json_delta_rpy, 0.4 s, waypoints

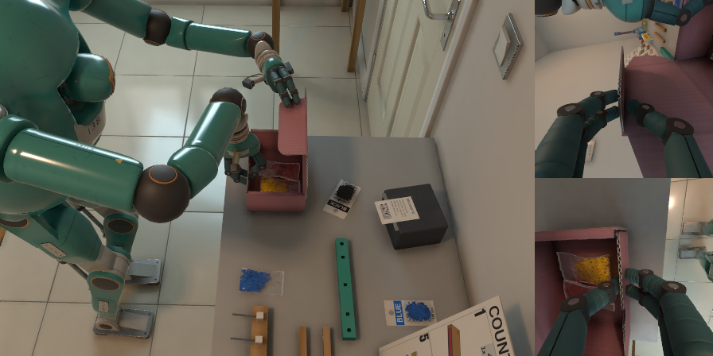R 470 -38 57, 14 -1 -99, -99 0 -14, 0, tips 0 -7 145, 12 7 146, -12 7 146. L 570 65 193, 35 -94 6, 20 1 -98, 6, tips 0 11 144, 12 -12 147, -12 -10 147. Base. Camera 543 -802 1073, -2 60 -80, 100 3 0

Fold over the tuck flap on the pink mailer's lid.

{"right": {"position": {"x": 0.1, "y": 0.1, "z": 1.1}, "rotation": {"roll": 0.5, "pitch": -0.6, "yaw": 0.0}, "grip": 0.03, "thumb": {"thumb_x": 0.0, "thumb_y": -4.2, "thumb_z": 0.3}, "index": {"index_x": 0.0, "index_y": 3.9, "index_z": 0.3}, "middle": {"middle_x": 0.0, "middle_y": 4.0, "middle_z": 0.3}}, "left": {"position": {"x": -0.8, "y": 3.2, "z": 12.5}, "rotation": {"roll": -0.3, "pitch": 24.1, "yaw": 0.1}, "grip": 0.28, "thumb": {"thumb_x": 0.0, "thumb_y": 14.0, "thumb_z": 1.5}, "index": {"index_x": 0.0, "index_y": -16.0, "index_z": -1.6}, "middle": {"middle_x": 0.0, "middle_y": -14.4, "middle_z": -0.5}}, "base": {"forward": 0.1, "left": -0.3, "turn_left": 0.0}}
